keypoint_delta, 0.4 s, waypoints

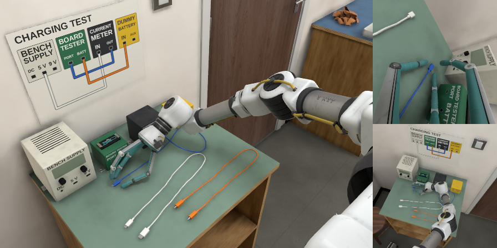R -229 771 667, -66 52 -54, -75 -43 50, 38, tips 0 -28 200, 19 11 199, -23 12 200. Camera 1593, -1 64 77, 100 1 0

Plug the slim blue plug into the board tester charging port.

R500501500498499502505503497t500504500i501501500m502499499
